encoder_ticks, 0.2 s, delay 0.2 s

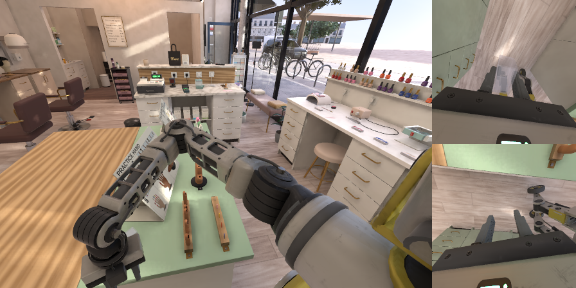R joints 107 78 -118 119 -92 79 -49, 357 -341 182, 0 0 -100, -100 1 0, 42. L joints 95 37 -105 97 93 -78 52, 461 152 181, 0 0 -100, -13 -99 0, 33. Torso joints 457. Base. Camera 280 -53 696, -44 -74 -51, -87 50 2
3270,2934,710,3403,1000,2948,1489,42,3134,2464,853,3150,3107,1161,2639,33,457,0,0,2048

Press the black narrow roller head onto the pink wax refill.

3269,2930,710,3401,1000,2946,1490,42,3135,2469,853,3155,3106,1161,2639,0,457,7,0,2034
